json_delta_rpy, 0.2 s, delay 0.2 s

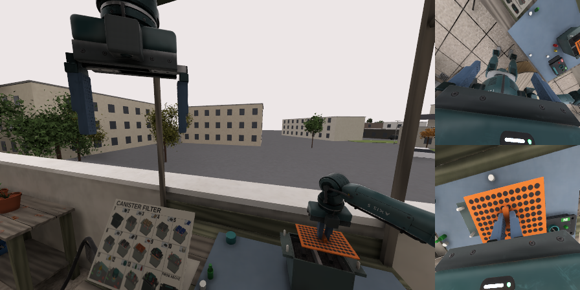R 459 -527 216, 14 -10 -98, -57 -82 0, 11. L 352 21 607, 0 0 -100, 0 -100 0, 110. Base. Camera 118 -27 607, 95 -29 -14, -29 -96 0

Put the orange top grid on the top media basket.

{"right": {"position": {"x": 0.5, "y": 2.0, "z": -3.7}, "rotation": {"roll": -0.1, "pitch": 0.0, "yaw": 0.4}, "grip": 0.07}}
